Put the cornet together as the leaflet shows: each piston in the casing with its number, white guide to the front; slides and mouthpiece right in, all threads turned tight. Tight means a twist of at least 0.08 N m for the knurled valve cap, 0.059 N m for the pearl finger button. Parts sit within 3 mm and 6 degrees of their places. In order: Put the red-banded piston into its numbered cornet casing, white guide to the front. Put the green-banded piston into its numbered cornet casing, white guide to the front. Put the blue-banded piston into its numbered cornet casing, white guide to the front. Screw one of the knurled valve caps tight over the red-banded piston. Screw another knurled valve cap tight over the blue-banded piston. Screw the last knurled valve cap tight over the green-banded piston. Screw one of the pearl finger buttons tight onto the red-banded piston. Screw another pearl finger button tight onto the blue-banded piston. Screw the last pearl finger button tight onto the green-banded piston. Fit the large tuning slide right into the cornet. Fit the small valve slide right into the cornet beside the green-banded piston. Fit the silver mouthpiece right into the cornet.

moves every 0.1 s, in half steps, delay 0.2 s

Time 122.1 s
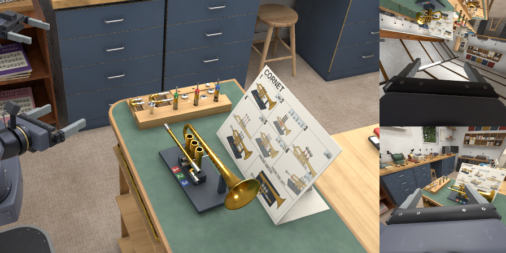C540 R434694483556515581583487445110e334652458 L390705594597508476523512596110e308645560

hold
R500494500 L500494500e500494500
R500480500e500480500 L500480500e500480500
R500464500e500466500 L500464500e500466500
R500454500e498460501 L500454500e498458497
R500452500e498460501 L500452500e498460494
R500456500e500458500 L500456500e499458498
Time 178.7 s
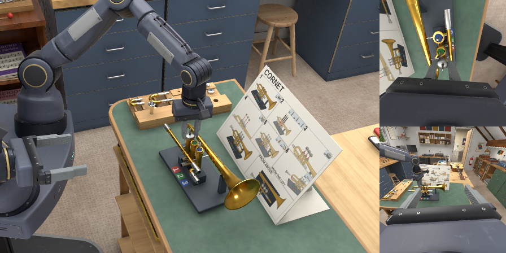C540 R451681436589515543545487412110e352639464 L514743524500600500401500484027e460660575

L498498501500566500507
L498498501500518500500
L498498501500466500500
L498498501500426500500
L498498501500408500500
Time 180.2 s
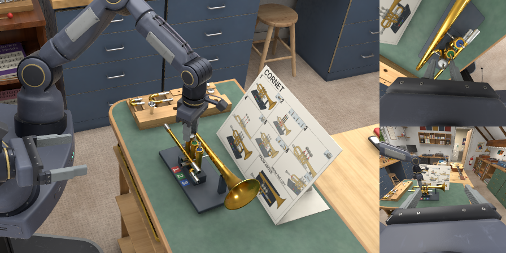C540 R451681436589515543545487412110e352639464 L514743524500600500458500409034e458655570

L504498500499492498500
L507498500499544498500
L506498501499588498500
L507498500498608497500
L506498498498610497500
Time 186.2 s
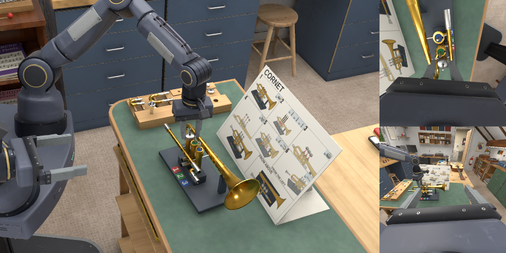C540 R451681436589515543545487412110e352639464 L514743524500600500405500467034e460659575

L497498499500406500500
L497498499500406500500
L498498501500408500500
L498498501500414500483e493490488
L498498501499446498500
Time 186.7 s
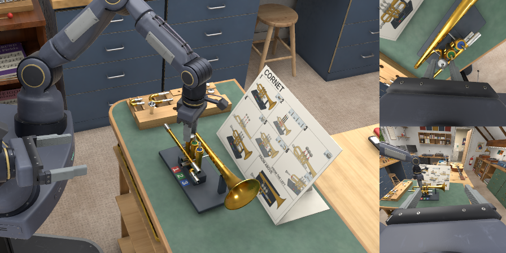C540 R451681436589515543545487412110e352639464 L514743524500600500465500406034e458656570

L504496500499490498500
L507496500499544498500
L507498500500588496500
L507498500500608496500
L506498498499612498500
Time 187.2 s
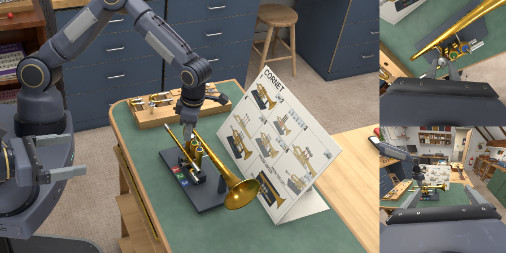C540 R451681436589515543545487412110e351639464 L513743524498600500474500403027e457655569

L505498497499614498500e512522526
L504498495498614497500
L503496493496614498500
L501496494497614499500
L500496493497616499500
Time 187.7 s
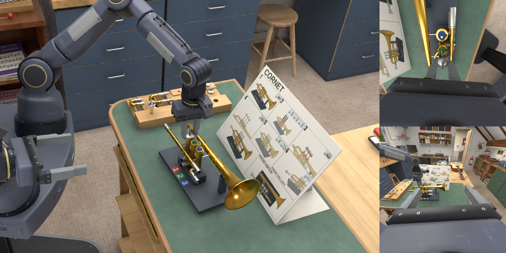C540 R451681437589515543545487412110e352640464 L514743525500600501404500472027e460659575

L498496494497606499510
L497496492497570499507e510518515
L496496493498524501500
L497498492497470499500
L497498492499430498500
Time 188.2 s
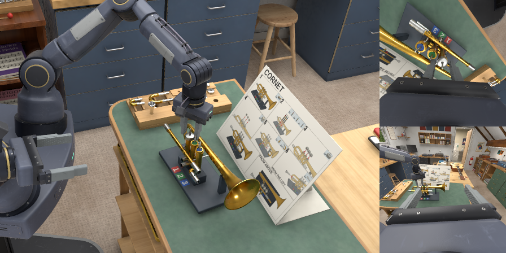C540 R451681437589515543545487412110e352639464 L514743525500600501414500551036e462664579

L498498497499412498500
L497498499498406501500
L497498502500408500500
L498498501500408500500
L498498501500408500500e494488490
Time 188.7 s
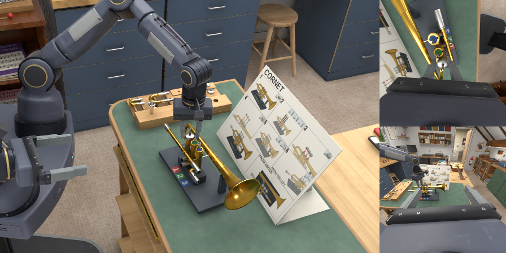C540 R451681436589515543545487412110e351639464 L514743524500600500401500483034e461661576

L498498501500408500500
L498498501500406500500
L497498499500406500500
L497498499500406500500
L498498501500414500483
